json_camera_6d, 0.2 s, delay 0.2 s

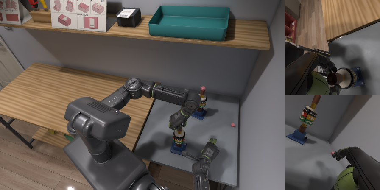R 391 318 1111, 31 23 92, 54 -84 3, 96, tips 15 -12 123, 24 106 124, 6 106 125, -10 40 66, -21 39 59. L 207 172 1029, 36 65 67, 93 -24 -27, 29, tips 15 -27 124, 24 -71 125, 6 -71 126, -10 -43 56, -22 -41 51. Base. Camera 1889, -11 -69 -72
{"right": {"position": [0.391, 0.318, 1.111], "rotation": [-0.781, -0.492, 0.385, 0.544, -0.839, 0.032], "gripper": 0.096, "thumb": [0.015, -0.012, 0.123], "index": [0.024, 0.106, 0.124], "middle": [0.006, 0.106, 0.125], "ring": [-0.010, 0.040, 0.066], "little": [-0.021, 0.039, 0.059]}, "left": {"position": [0.207, 0.172, 1.029], "rotation": [0.012, -0.723, 0.690, 0.931, -0.243, -0.271], "gripper": 0.029, "thumb": [0.015, -0.027, 0.124], "index": [0.024, -0.071, 0.125], "middle": [0.006, -0.071, 0.126], "ring": [-0.010, -0.043, 0.056], "little": [-0.022, -0.041, 0.051]}, "base": [0.000, 0.000, 0.000]}

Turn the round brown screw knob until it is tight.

{"right": {"position": [0.391, 0.318, 1.111], "rotation": [-0.781, -0.491, 0.386, 0.544, -0.839, 0.032], "gripper": 0.096, "thumb": [0.015, -0.013, 0.123], "index": [0.024, 0.105, 0.124], "middle": [0.006, 0.106, 0.125], "ring": [-0.010, 0.040, 0.065], "little": [-0.021, 0.039, 0.059]}, "left": {"position": [0.207, 0.171, 1.030], "rotation": [-0.726, -0.441, 0.528, 0.629, -0.737, 0.248], "gripper": 0.033, "thumb": [0.015, -0.026, 0.124], "index": [0.024, -0.072, 0.125], "middle": [0.006, -0.071, 0.126], "ring": [-0.010, -0.044, 0.056], "little": [-0.021, -0.041, 0.051]}, "base": [0.000, 0.000, 0.000]}
